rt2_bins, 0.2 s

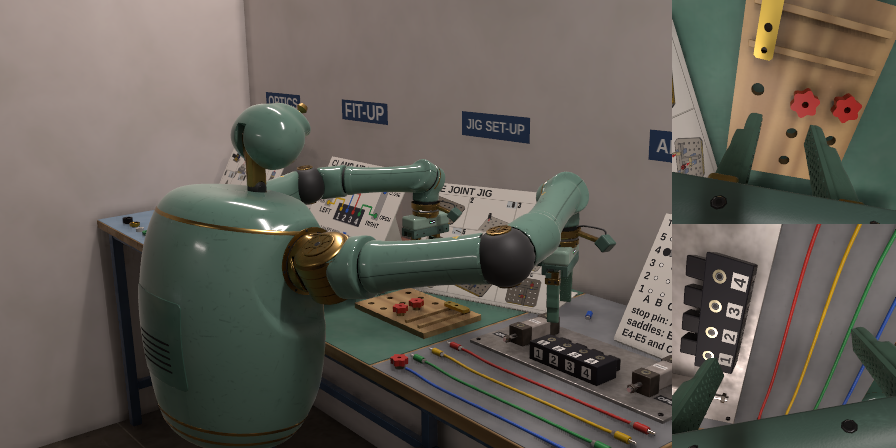R 480 -424 172, 0 -1 -100, -89 -45 1, 110. L 585 52 127, -2 0 -100, -100 4 2, 38. Base. Camera -697 -1320 707, 58 78 -25, 80 -60 -4

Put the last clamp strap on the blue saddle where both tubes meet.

0 128 128 128 128 128 128 0 143 95 115 128 127 128 168 128 128 128
